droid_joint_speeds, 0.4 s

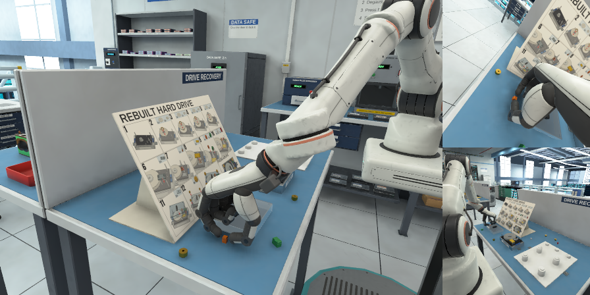R joints -68 50 79 -64 57 88, 431 611 0, 0 -1 -100, 100 -4 0, 7, tips 24 45 155, 25 86 157, 9 62 105, -14 57 94, -30 55 85. Torso joints 590. Base. Camera 218 1053 369, 45 -84 -31, -88 -48 4

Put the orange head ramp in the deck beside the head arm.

[0.00, 0.00, 0.00, 0.00, 0.00, 0.00, 0.97, 0.001, 0.004, -0.003, 0.002, -0.007, -0.002, 0.000, -0.001, 0.000, 0.002, 0.000, -0.003, -0.001, 0.000, -0.003, 0.000, 0.000, 0.000, 0.000]
